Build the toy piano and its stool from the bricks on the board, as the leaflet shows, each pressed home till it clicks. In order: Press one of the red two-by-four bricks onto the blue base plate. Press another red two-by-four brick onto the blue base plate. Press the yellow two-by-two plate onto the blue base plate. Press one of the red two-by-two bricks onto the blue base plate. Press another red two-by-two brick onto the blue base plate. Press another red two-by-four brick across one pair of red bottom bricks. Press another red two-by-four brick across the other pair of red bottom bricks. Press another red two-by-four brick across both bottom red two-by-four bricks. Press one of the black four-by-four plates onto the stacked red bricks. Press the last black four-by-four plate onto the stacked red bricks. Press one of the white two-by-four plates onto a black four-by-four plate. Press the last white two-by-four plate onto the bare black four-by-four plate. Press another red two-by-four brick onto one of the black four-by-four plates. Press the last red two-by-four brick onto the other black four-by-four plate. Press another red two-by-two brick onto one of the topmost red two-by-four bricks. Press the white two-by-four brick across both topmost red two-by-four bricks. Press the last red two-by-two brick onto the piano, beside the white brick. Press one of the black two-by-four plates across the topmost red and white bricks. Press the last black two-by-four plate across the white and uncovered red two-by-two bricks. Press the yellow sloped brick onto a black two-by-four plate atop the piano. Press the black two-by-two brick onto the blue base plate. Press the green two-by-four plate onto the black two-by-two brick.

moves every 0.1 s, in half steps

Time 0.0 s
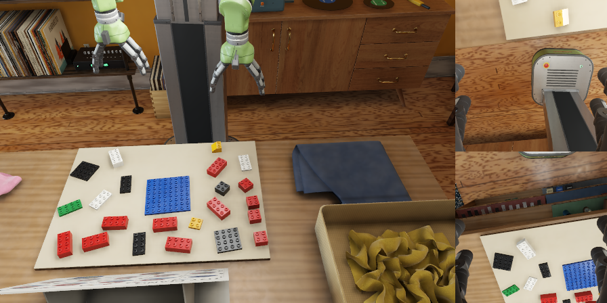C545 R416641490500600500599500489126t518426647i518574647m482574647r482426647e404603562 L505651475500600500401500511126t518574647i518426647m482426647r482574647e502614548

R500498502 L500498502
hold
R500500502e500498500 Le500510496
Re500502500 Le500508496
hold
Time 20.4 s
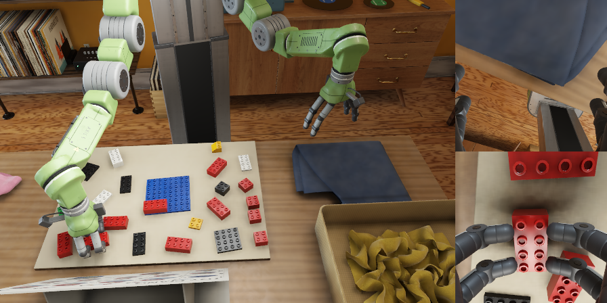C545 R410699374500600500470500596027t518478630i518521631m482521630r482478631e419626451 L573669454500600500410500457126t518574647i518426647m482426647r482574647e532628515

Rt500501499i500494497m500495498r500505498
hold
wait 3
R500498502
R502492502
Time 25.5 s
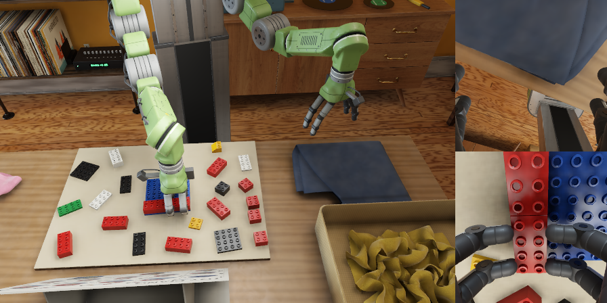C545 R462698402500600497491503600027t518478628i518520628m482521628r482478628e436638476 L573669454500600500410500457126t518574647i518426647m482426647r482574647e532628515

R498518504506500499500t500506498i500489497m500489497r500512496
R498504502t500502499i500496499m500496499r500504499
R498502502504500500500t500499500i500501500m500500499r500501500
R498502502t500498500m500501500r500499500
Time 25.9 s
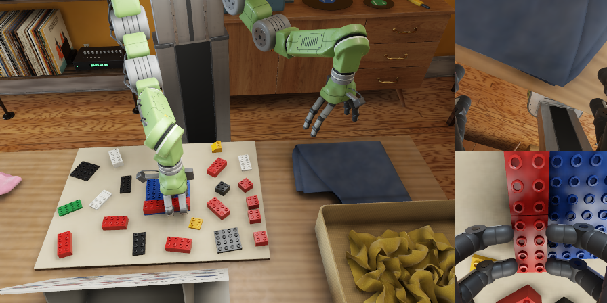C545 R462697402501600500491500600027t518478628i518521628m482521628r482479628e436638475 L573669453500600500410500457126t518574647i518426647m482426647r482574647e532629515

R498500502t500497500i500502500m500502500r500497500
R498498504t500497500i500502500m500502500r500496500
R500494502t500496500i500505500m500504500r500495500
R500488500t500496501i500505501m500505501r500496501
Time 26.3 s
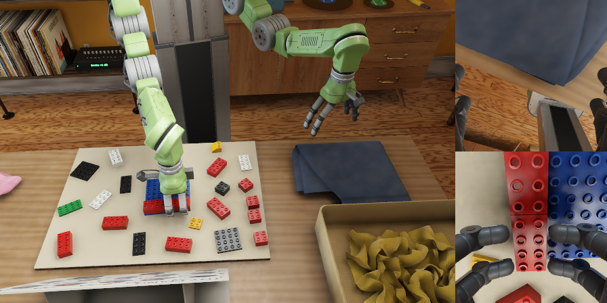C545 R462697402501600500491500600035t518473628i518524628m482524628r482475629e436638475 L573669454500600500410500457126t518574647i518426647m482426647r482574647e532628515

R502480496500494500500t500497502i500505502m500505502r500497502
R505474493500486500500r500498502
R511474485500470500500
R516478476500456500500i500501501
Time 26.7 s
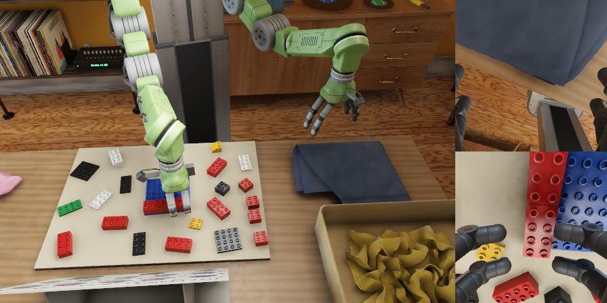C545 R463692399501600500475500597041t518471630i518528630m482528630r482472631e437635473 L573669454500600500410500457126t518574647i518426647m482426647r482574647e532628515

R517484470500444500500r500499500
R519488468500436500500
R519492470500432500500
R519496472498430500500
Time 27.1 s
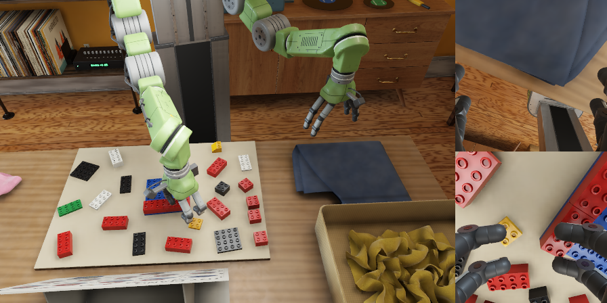C545 R468690392500600501433499575042t518471630i518528631m482528630r482471631e441630465 L573669454500600500410500457126t518574647i518426647m482426647r482574647e532628515

R517500472498430500500
R517504470498432500500
R517504472498442498500
R516504476498454500500
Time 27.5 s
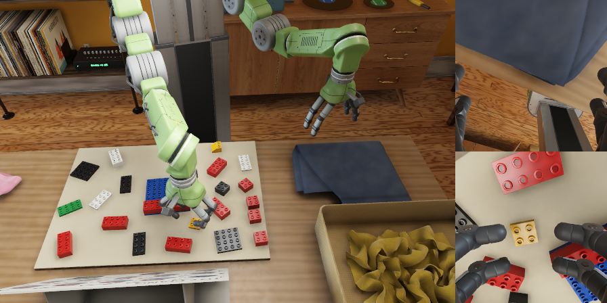C545 R472691386500600500407500537041t518471630i518528631m482528630r482471631e444626459 L573669454500600500410500457126t518574647i518426647m482426647r482574647e532628515

R512504481498468500500
R507502487498480498500
R502500496500490498500
hold
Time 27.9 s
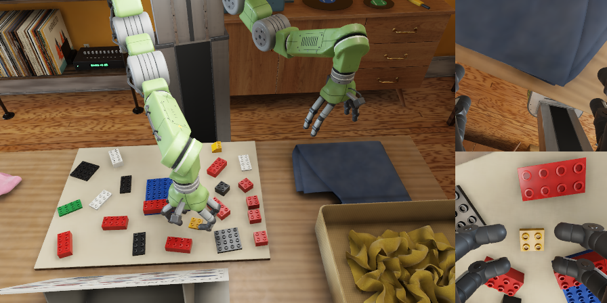C545 R473692384500600500403500524041t518471630i518528631m482528630r482471631e445624456 L573669454500600500410500457126t518574647i518426647m482426647r482574647e532628515

hold
hold
R498520500
R498542502498500500500
R498548502
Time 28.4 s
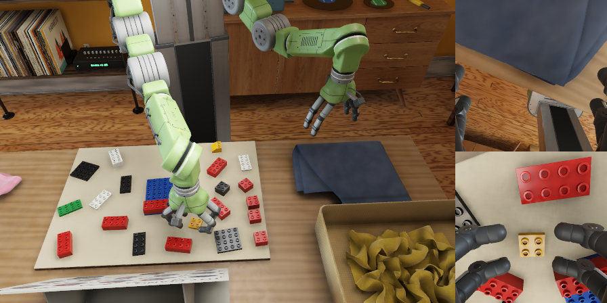C545 R473696384500600500403500524041t518471630i518528631m482528630r482471631e445626455 L573669454500600500410500457126t518574647i518426647m482426647r482574647e532628515

R498540502
R498526502
R498516502
R498508502
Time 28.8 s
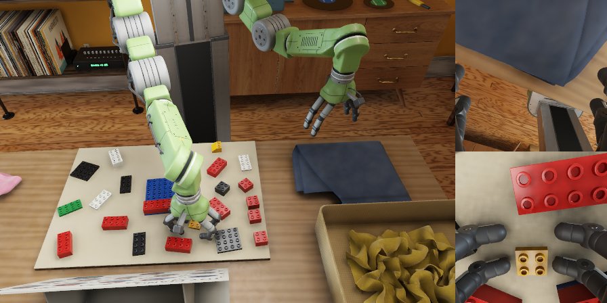C545 R473702384500600500403500524042t518471630i518529630m482528630r482472630e446628455 L573669454500600500410500457126t518574647i518426647m482426647r482574647e532628515

R498504502
Rm500501501
hold
Rt500503501i500498501m500498501r500502501
R498502502t500505500i500495500m500496500r500504500
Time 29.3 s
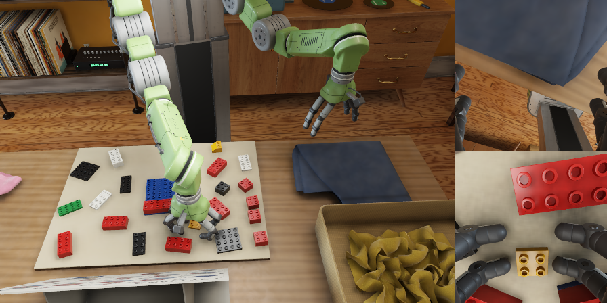C545 R473703383500600499403500524041t518472631i518529630m482528630r482472630e446628455 L573669454500600500410500457126t518574647i518426647m482426647r482574647e532628515

R498500502t500505500
Ri500495500m500495500r500505500
Rt500502500i500495500m500495500r500505500
R498498504t500502500i500495500
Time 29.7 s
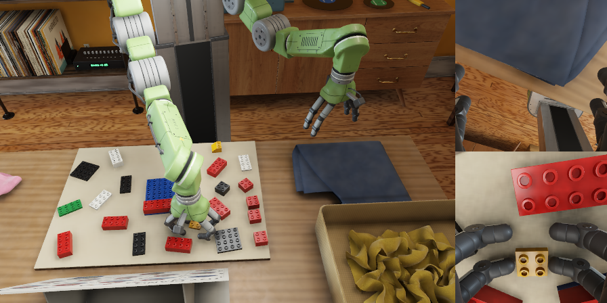C545 R473703383500600500403500524031t518477631i518523630m482523630r482477630e446628455 L573669454500600500410500457126t518574647i518426647m482426647r482574647e532628515

Rt500502500m500496500r500504500
Rt500503500m500501500r500499500
Rt500499500m500499500r500501500
R498494500t500501498i500496498m500495498r500505498
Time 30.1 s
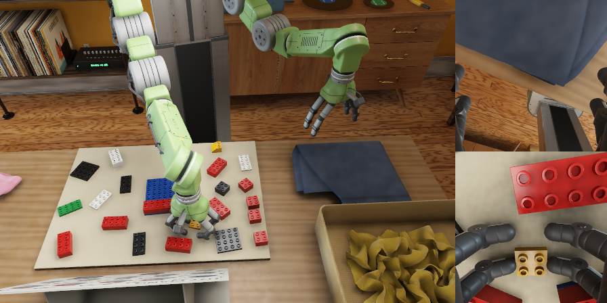C545 R473702384500600500403500524025t518479631i518520630m482522630r482477630e446628455 L573669454500600500410500457126t518574647i518426647m482426647r482574647e532628515

R498486502500502500500t500503498i500492497m500491497r500509497
R496476504500504500500t500505497i500491495m500489495r500511495
R495468507500510500500t500503499i500495498m500492497r500508497
R489462515500526500500i500498499m500491496r500509496
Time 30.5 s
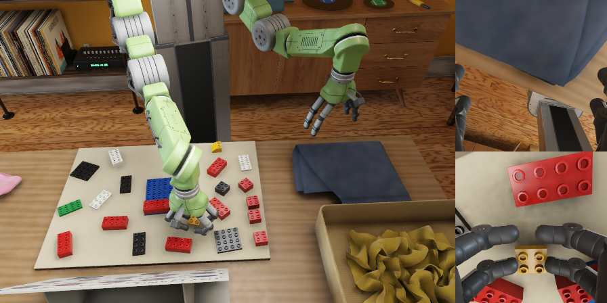C545 R472697384500600499405500530013t518483628i518511626m482520630r482479630e445627456 L573669454500600500410500457126t518574647i518426647m482426647r482574647e532628515

R484458524500544500500
R479460530500562500500t500498503i500508505m500498501r500502501
R477464532502574500500i500508505
R479476530502578500500t500499502i500506503r500503501
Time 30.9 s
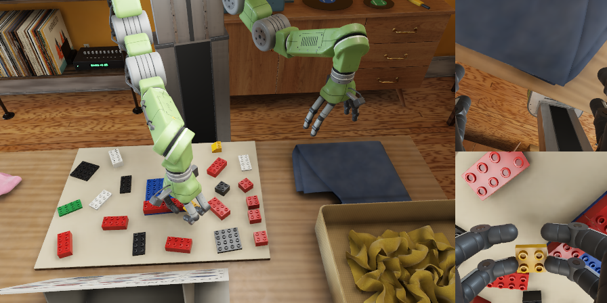C545 R468689390500600499429501570021t518481631i518518631m482520631r482479631e442629463 L573669454500600500410500457126t518574647i518426647m482426647r482574647e532628515

R481486528502578502500
R481494528502578502500i500501500m500498499r500503499
R480496526502578500500m500497499
R482498526500578500500r500503498
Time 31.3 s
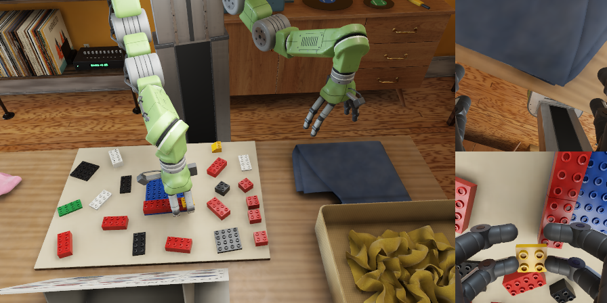C545 R464688396500600500479500598022t518481631i518519631m482520632r482480632e439633468 L573669454500600500410500457126t518574647i518426647m482426647r482574647e532628515

R482500526500578500500m500497498r500504498
R483500528502578500500m500496498
R480500526502578500500r500504498
R482500526502578500500
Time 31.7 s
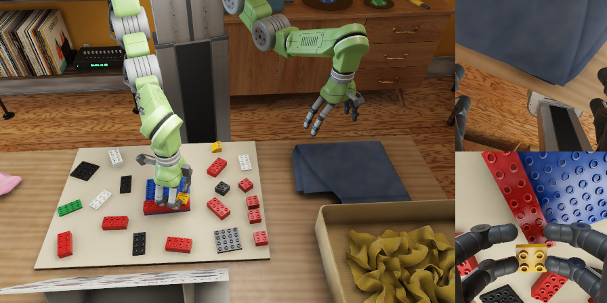C545 R461688401500600500536500593022t518481631i518519631m482521631r482480631e437637473 L573669454500600500410500457126t518574647i518426647m482426647r482574647e532628515

R482500526500578500500m500495498
R480500526500578502500r500505497
R481502528502578502500m500495497
R481508530502578500500
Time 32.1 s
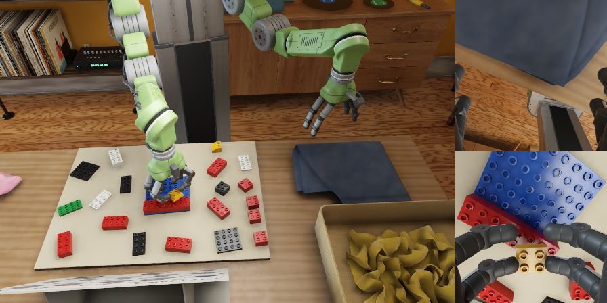C545 R457688406500600500577500564022t518481631i518519631m482521631r482480631e435640478 L573669454500600500410500457126t518574647i518426647m482426647r482574647e532628515

R479514530500576500500m500494497
R479512528500566500500
R482512526500552500500r500506497
R488508519500536500500m500493497
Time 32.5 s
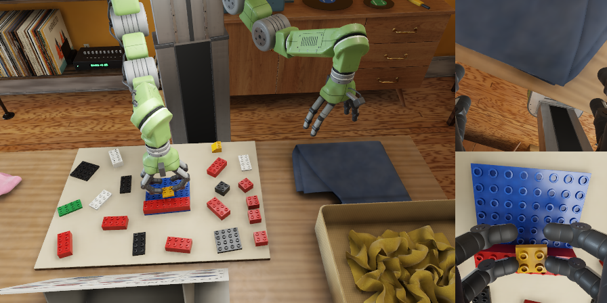C545 R453691412500600500599500517022t518481631i518519631m482521631r482480631e432645484 L573669454500600500410500457126t518574647i518426647m482426647r482574647e532628515

R491506513500522500500
R495502507502510500500r500507497
hold
R498498502500500500500m500492497
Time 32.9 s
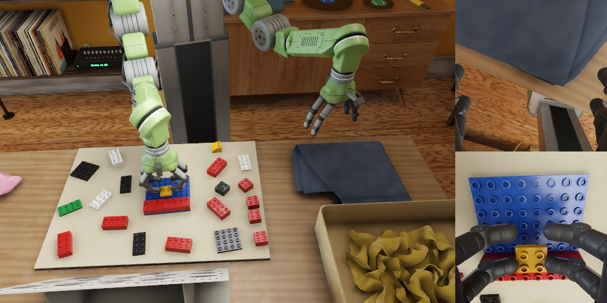C545 R452692413500600501600500510022t518481631i518519631m482521631r482480631e432645485 L573669454500600500410500457126t518574647i518426647m482426647r482574647e532628515

hold
Rm500492496
R500500502m500491496r500508496
R498506504504500500500
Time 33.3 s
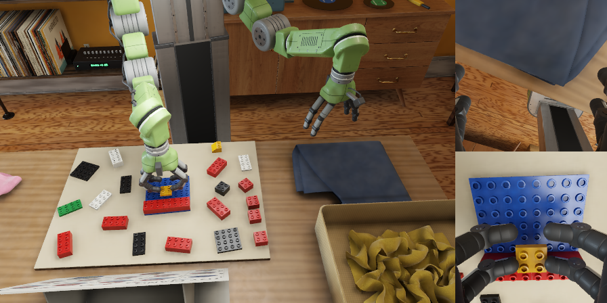C545 R452692414500600501600500510022t518481631i518519631m482521631r482480631e432646486 L573669454500600500410500457126t518574647i518426647m482426647r482574647e532628515

R496514504508500501500
R498520504r500509496
R500520502502500500500m500490496
R500520500m500490495
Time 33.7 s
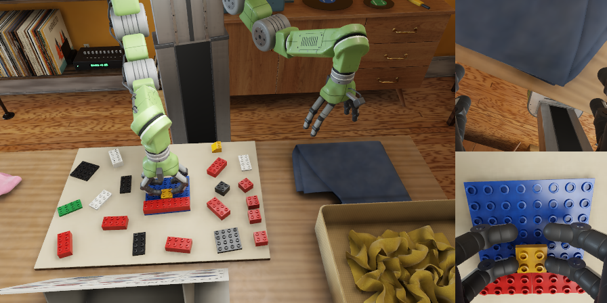C545 R452696414500600505600500510022t518481631i518519631m482521631r482480631e432646485 L573669454500600500410500457126t518574647i518426647m482426647r482574647e532628515

R500518498
R498512498
R498510500m500489495r500510496
R500510502
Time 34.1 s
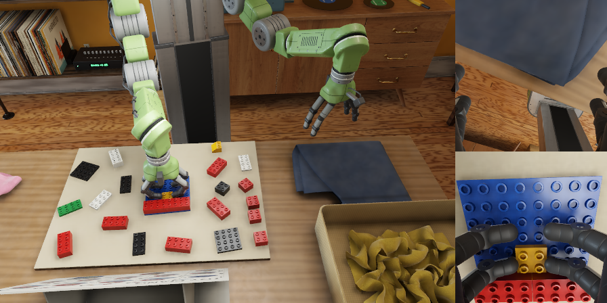C545 R452699414500600504600500510022t518481631i518519631m482520631r482479631e432647484 L573669454500600500410500457126t518574647i518426647m482426647r482574647e532628515

R498516502
R498520504r500511495
R498522504
Rm500488496
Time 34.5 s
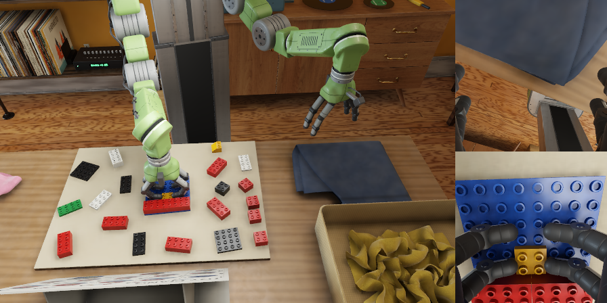C545 R452700414500600503600500510022t518481631i518519630m482520629r482479629e432648485 L573669454500600500410500457126t518574647i518426647m482426647r482574647e532628515

Rr500512497
Ri500499500m500493498r500506499
Rt500502499i500496499m500495499r500505500
Rt500503498i500495498m500494498r500506499
R498506502t500500499i500499499m500497500r500503500
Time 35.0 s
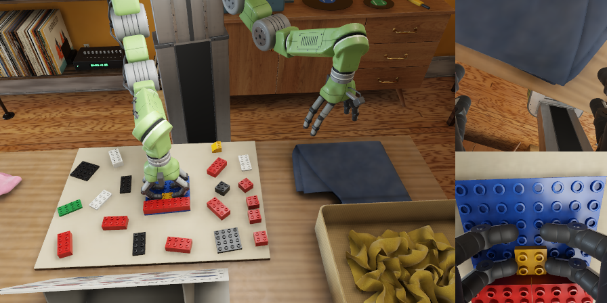C545 R452700414500600503600500510017t518483629i518515629m482520629r482479629e432648485 L573669454500600500410500457126t518574647i518426647m482426647r482574647e532628515

R498496502t500494501i500508500m500503501r500497501
R498496502t500489502i500513502m500508502r500493502
R498496502t500490501i500512501m500509501r500492501
Ri500507501r500493501
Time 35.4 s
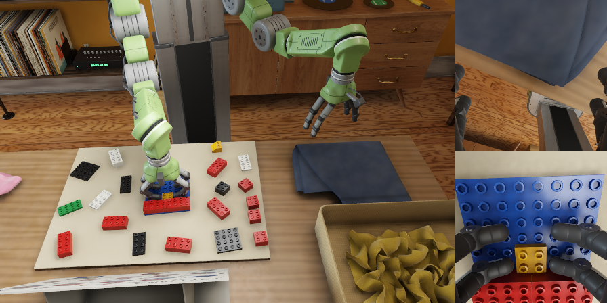C545 R452700413500600504600500510039t518472631i518527630m482527630r482473630e432647485 L573669454500600500410500457126t518574647i518426647m482426647r482574647e532628515

R498496504t500498500m500505501
R500492502r500499500
R498488500502500502500m500501500
R492482499509500507500m500499500
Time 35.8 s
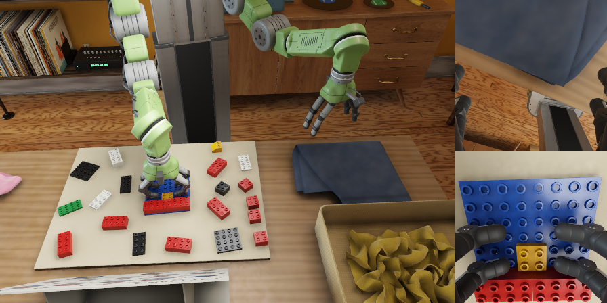C545 R452698414499600506600501510042t518471631i518528631m482530631r482471630e432647484 L573669454500600500410500457126t518574647i518426647m482426647r482574647e532628515

R486476497518500514500
R472482497522498518500
R461494496520498518500
R470504497513500511500
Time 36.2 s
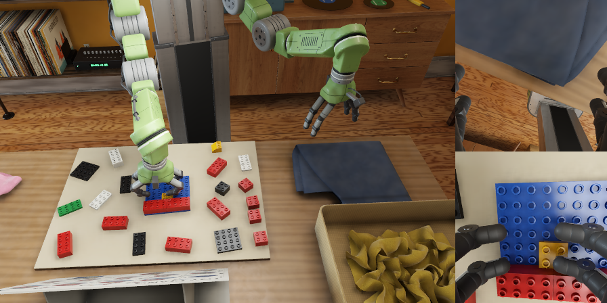C545 R445695413487597520599511511042t518471631i518528631m482529631r482471630e434640476 L573669454500600500410500457126t518574647i518426647m482426647r482574647e532628515

R488508499
R498516502
R502524504
R502528504
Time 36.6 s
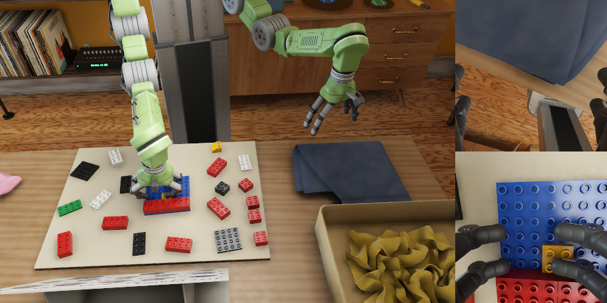C545 R446698413487597520599511511042t518471631i518528631m482526627r482471630e434641475 L573669454500600500410500457126t518574647i518426647m482426647r482574647e532628515

R500534502500500502500
R498534500m500505505
Rm500507508
Rm500509510
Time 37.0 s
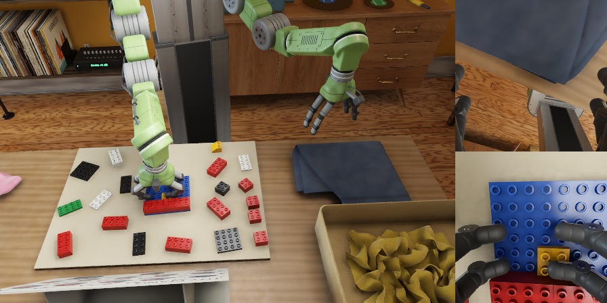C545 R446699413489598517599509512041t518471631i518528631m482522624r482471630e434642476 L573669455500600499410499457126t518574647i518426647m482426647r482574647e532628515

Rm500511511
Rm500513512
Rm500514513
R492524499m500516514
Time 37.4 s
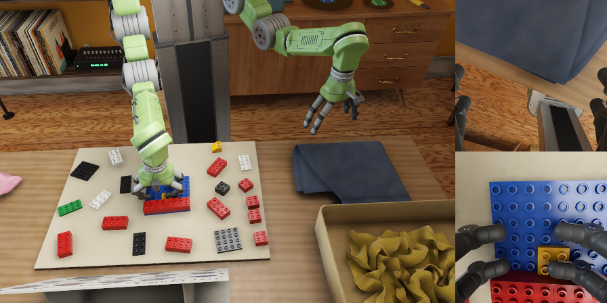C545 R446699413489598517599509512041t518471631i518528631m482523625r482471630e434643476 L573669455500600499410499457126t518574647i518426647m482426647r482574647e532628515

R490508499m500517514
R488492499
R492490501m500515509
R500488502m500513505
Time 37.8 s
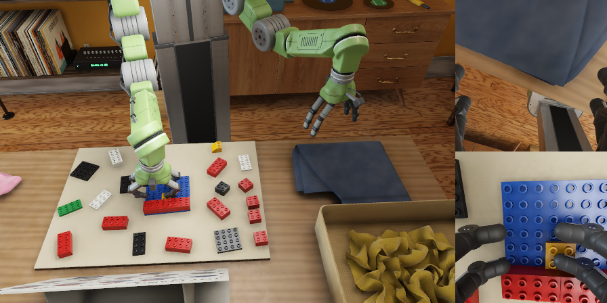C545 R444696413488597519599510511041t518471631i518528631m482531636r482471630e433641475 L573669453500600500410500457126t518574647i518426647m482426647r482574647e532628515

R512482503m500510502
R524476504498500502500m500507500
R544470502496500498500m500498497e514478497 Le500502500
R564470498494498497500m500491494e521480492
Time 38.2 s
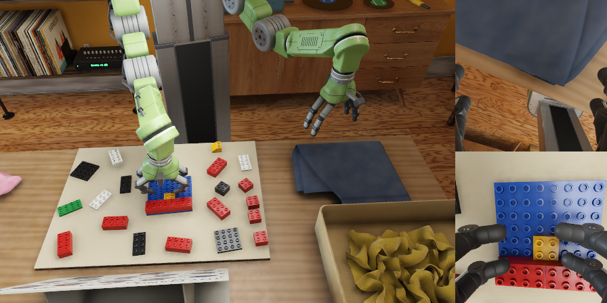C545 R452691413488598518599511511042t518471631i518528631m482538636r482471630e435638475 L573669454500600500410500457126t518574647i518426647m482426647r482574647e532629515

R586476495493498495500m500490494e531490487
R602484494491498493500e537498484
R610492493491498493500
R610500495491496493500
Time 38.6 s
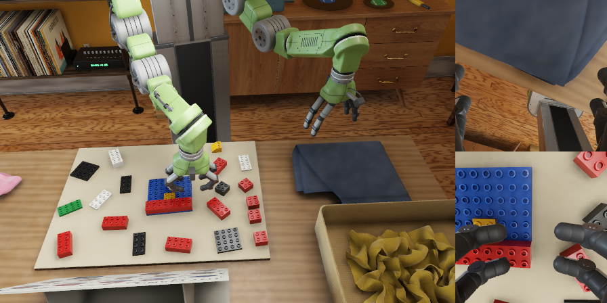C545 R474688411491599512599508513041t518471631i518528631m482529631r482471630e443636472 L573669454500600500410500457126t518574647i518426647m482426647r482574647e532629515

R610502495489496491500
R610504495489498491500
R610504493489498491500
R606502494491496491500
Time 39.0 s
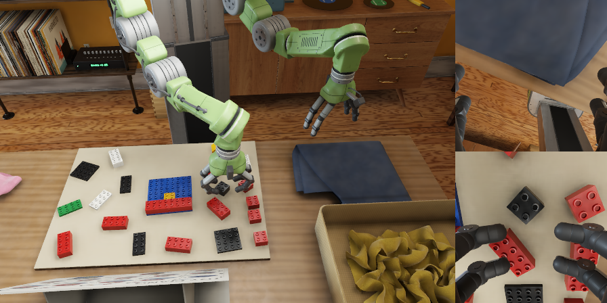C545 R495689409494600506599505514041t518471631i518528631m482529631r482471630e454636468 L573669454500600500410500457126t518574647i518426647m482426647r482574647e532629515

R592502495491498491500
R574502497491498491500
R548502499
R528500499
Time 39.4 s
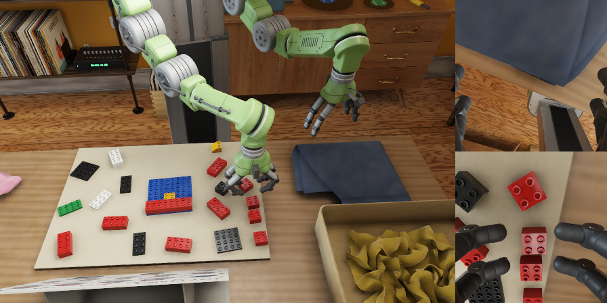C545 R512690408498600501599501516041t518471631i518528631m482529631r482471630e462634466 L573669454500600500410500457126t518574647i518426647m482426647r482574647e532629515

R512500501498500496500
hold
hold
hold
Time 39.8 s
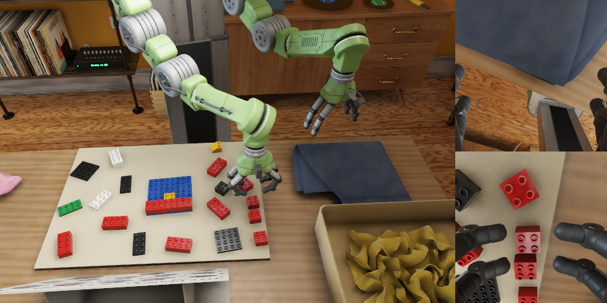C545 R514690408500600500599500516041t518471631i518528631m482529631r482471630e463634466 L573669454500600500410500457126t518574647i518426647m482426647r482574647e532629515

hold
hold
R496500500
hold
hold
R496498502
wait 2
R494516501
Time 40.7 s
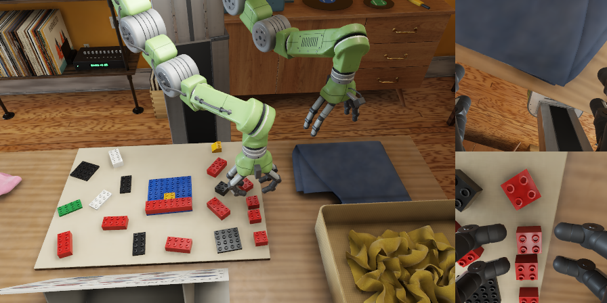C545 R513690408500600500599500516041t518471631i518528631m482529631r482471630e462634466 L573669454500600500410500457126t518574647i518426647m482426647r482574647e532629515

R492532501500498500500
R492536501
R496528500
R498520502
